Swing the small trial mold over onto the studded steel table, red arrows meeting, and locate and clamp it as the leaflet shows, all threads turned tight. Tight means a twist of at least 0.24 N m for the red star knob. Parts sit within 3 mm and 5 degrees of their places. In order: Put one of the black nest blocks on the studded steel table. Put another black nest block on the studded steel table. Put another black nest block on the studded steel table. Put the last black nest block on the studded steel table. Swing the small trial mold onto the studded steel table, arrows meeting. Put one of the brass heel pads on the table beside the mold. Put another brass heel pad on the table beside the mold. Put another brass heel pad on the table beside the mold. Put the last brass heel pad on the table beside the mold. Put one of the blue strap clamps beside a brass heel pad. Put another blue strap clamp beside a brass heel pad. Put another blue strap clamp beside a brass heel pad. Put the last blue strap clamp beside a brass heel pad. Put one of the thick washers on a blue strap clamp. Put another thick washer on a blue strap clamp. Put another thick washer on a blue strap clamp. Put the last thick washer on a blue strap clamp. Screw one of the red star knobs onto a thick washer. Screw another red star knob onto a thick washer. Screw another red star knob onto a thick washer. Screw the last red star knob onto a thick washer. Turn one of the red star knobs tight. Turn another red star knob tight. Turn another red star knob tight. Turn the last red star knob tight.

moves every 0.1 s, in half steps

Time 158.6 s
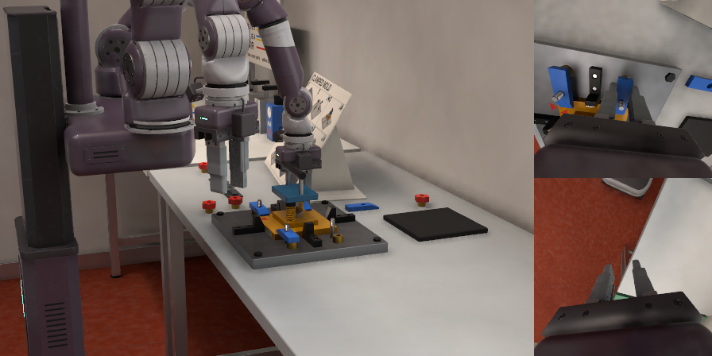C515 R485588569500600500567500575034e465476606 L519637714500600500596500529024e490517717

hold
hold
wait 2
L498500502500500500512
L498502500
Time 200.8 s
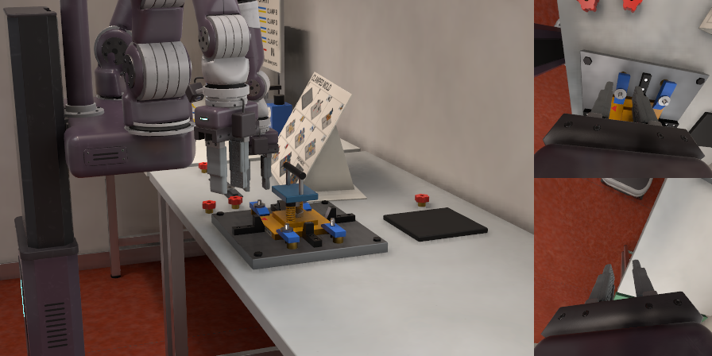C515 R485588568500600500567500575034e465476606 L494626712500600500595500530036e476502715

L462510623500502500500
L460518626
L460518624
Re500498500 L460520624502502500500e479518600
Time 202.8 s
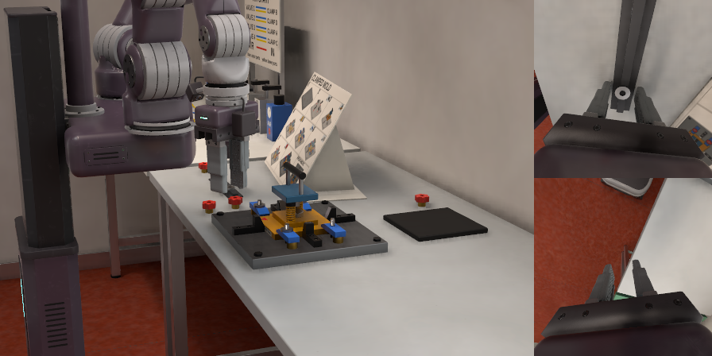C515 R485588569500600500567500575034e465476606 L477645774500600500596500527044e468519766

hold
hold
L500500500500500500460
L500500500500500500460
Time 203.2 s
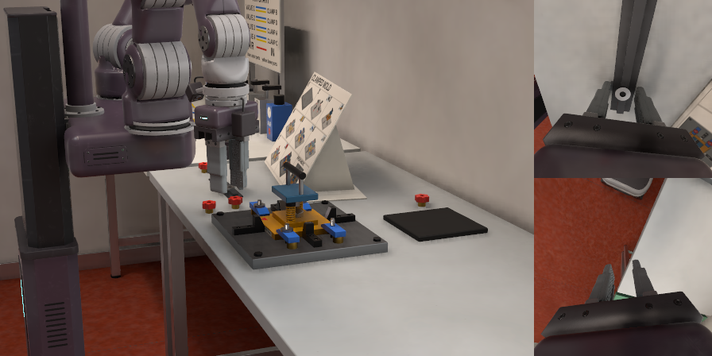C515 R485588569500600500567500575034e465476606 L477645774500600500596500527044e468519766

L498498500500500500461
L498498500
hold
hold
L500466498500498500500
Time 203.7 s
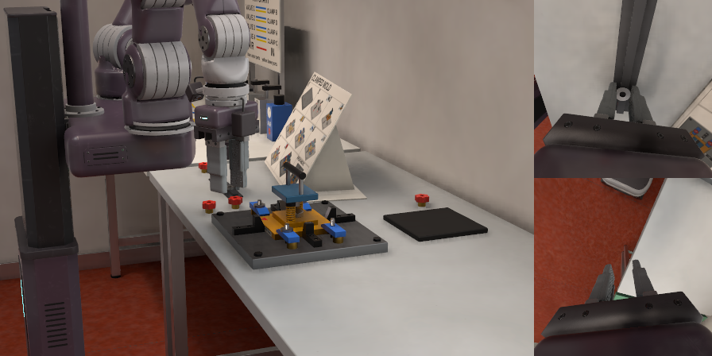C515 R485588569500600500567500575034e465476606 L477645774500600500596500527025e468519766

L505436491498492500500
L522426462498468500500
L540434430498442500500
L559454408498422500500
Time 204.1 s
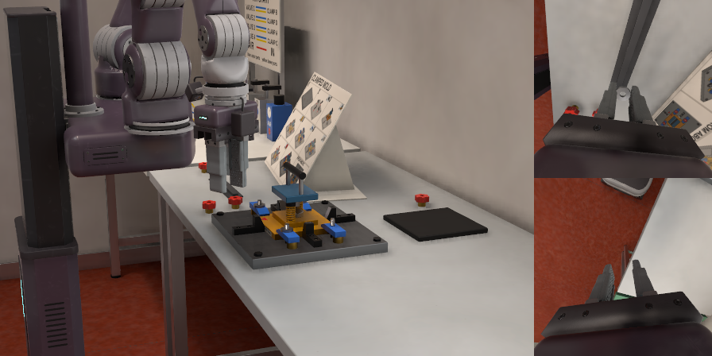C515 R485588569500600500567500575034e465476606 L482631767500600501588499548025e468507756

L572472397498410500500e536478411
L580480396498406500500e536490413
L582480397496404500500e533494417
L584482397496402498500e531498423
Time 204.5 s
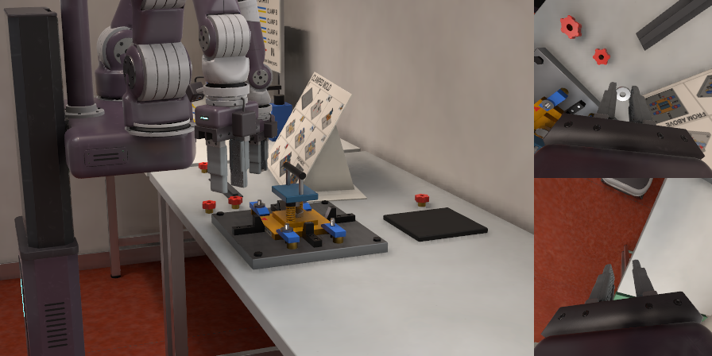C515 R485588569500600500567500575034e465476606 L498626745499600502538499593025e476503738

L582482397496404498500e528502427
L582482395496404498500e526506428
L580482394496404500500e524510432
L575482392496404500500e521514436
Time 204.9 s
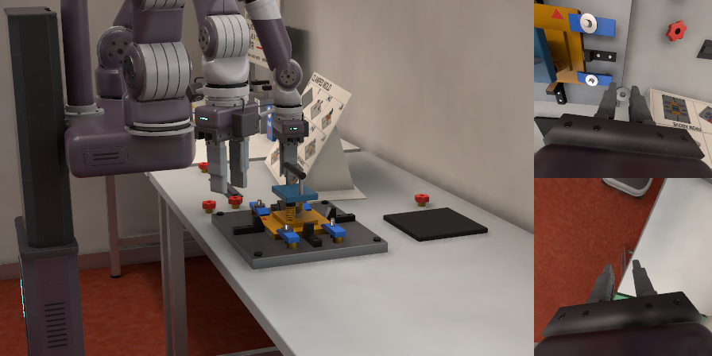C515 R485588569500600500567500575034e465476606 L516622723499600501468499595025e482505722

L569482387496402498500e518516434
L561484384498404498500e515520435
L552486381498404500500e514524433
L540490374498404500500e510530431
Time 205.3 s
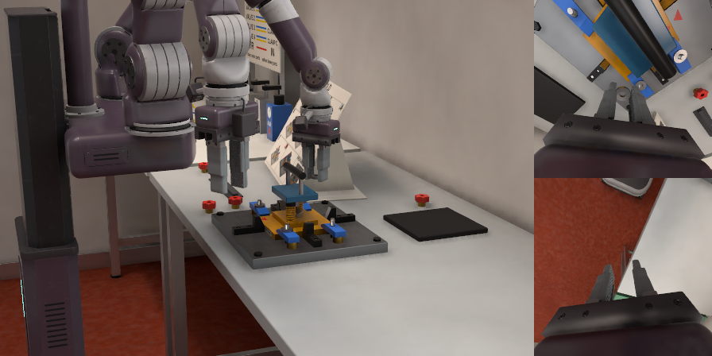C515 R485588569500600500567500575034e465476606 L529619698499600501414499550025e485509708

L528496372498404498500
L514504373498406498500
L505514384496414498500
L497534419496440500500
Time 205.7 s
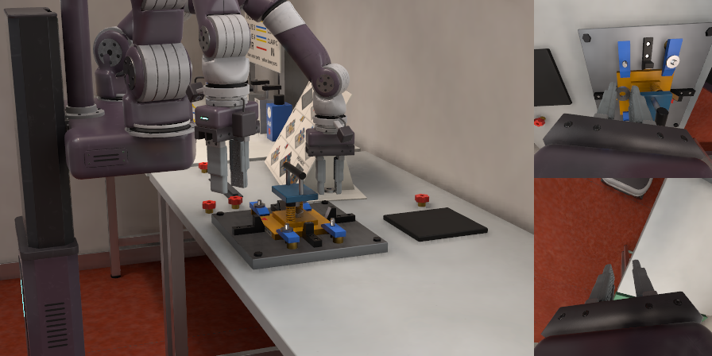C515 R485588569500600500567500575034e465476607 L533620675499600501400499492025e486517693

L495544457498468500500
L496532483498486498500
L498512496
L498500500
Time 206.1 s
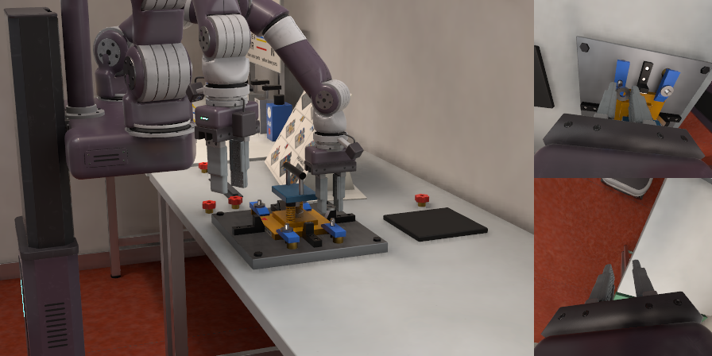C515 R485588569500600500567500575034e465476607 L533627666500600500404500470025e487523689

hold
hold
L500502502
L502508502
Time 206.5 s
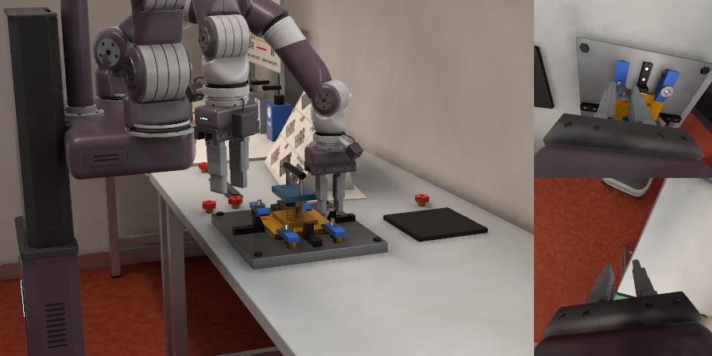C515 R485588569500600500567500575034e465476607 L533627666500600500404500471025e487523689

L502510502
L502510502
L502510502
L502508502
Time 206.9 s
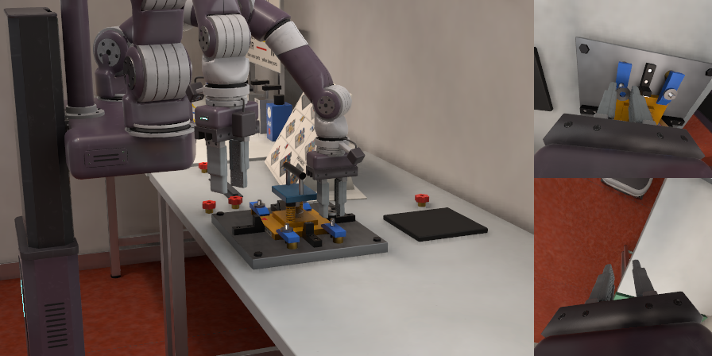C515 R485588569500600500567500575034e465476607 L534630666500600500404500471025e488526689

L502508500
L500510500
L498510502
L498508502
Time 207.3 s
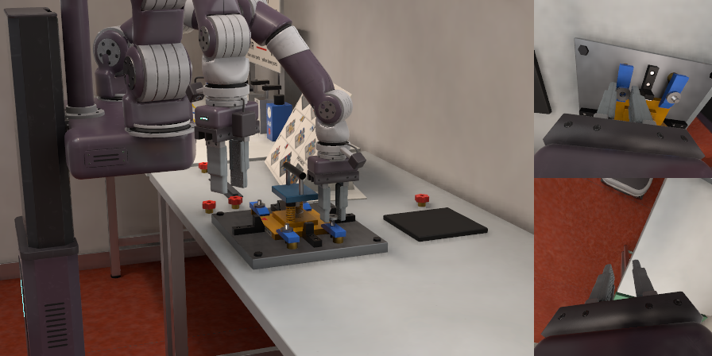C515 R485588569500600500567500575034e465476607 L534632666500600500404500471025e489528689

L498508502
L498508502
L498508502
L498508502
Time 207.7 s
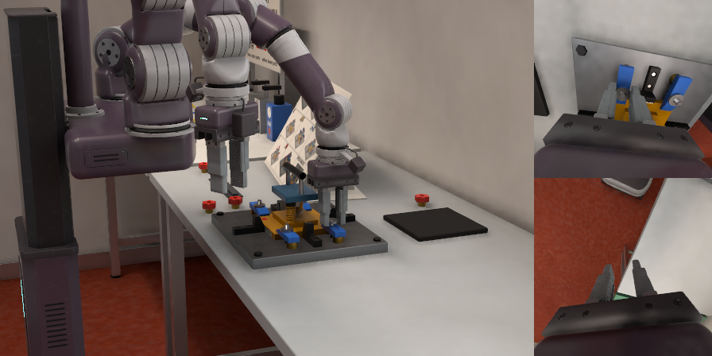C515 R485588569500600500567500575034e465476607 L534634666500600500404500471025e489529689

L498508502
hold
hold
hold
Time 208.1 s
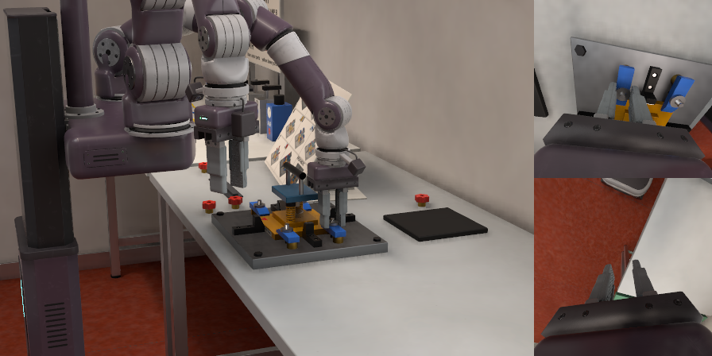C515 R485588569500600500567500575034e465476607 L534635666500600500404500471025e489530689

L500498502
hold
hold
hold
hold
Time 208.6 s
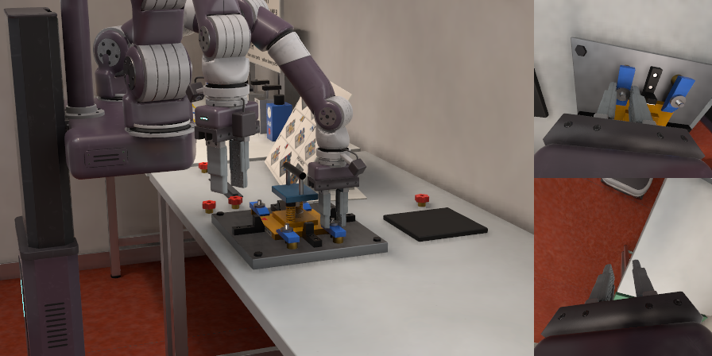C515 R485588569500600500567500575034e465476607 L535635666500600500404500471025e489530689

L498498502500500500511
L496500500
hold
hold
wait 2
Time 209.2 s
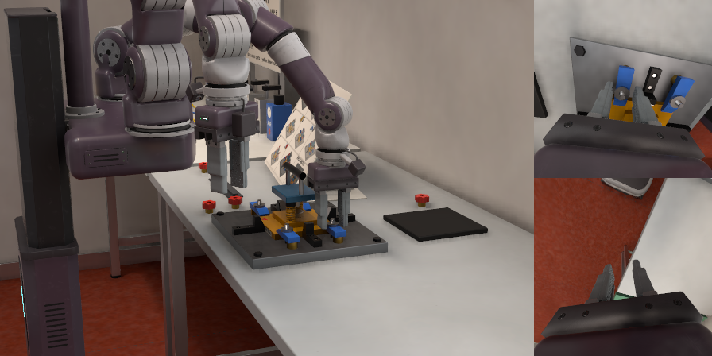C515 R485588569500600500567500575034e465476607 L534635666500600500404500471036e489530689

L498494502
L498470502
L498438502
L495404506500500502500
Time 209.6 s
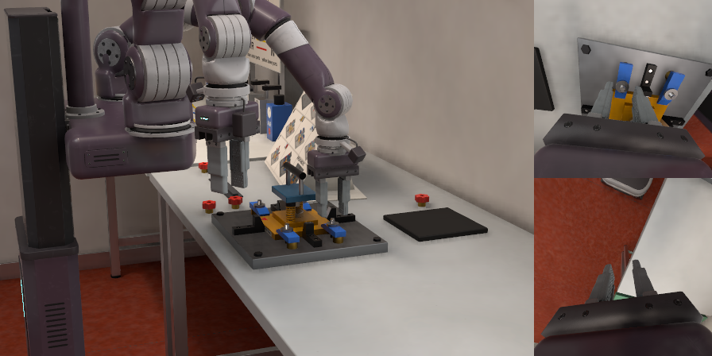C515 R485588569500600500567500575034e465476607 L534626666500600500404500471036e488525689

L492384513500500502516
L484382530
L474392553
L460434584
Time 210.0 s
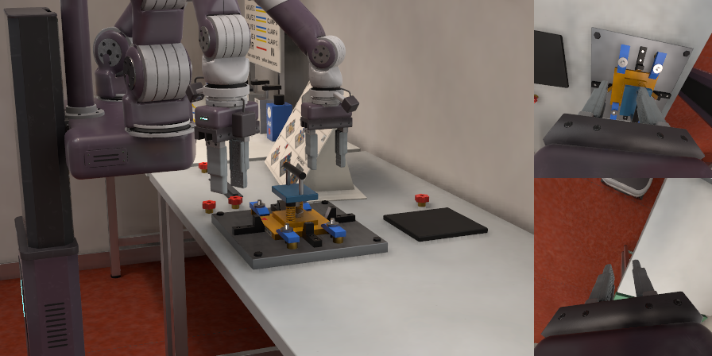C515 R485588569500600500567500575034e465476607 L531603674500600499404500471052e481506696

L450478607502498502500
L442506618
L442514622
L440518622502498500500
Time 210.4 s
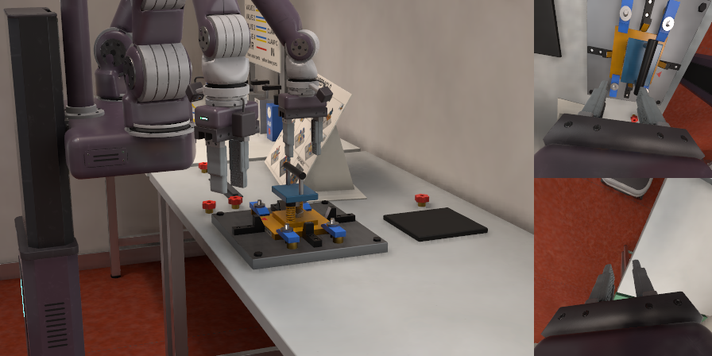C515 R485588569500600500567500575034e465476607 L520604696500600499405499470052e475496708

L440520620
L440522620
L442524620
L442524620
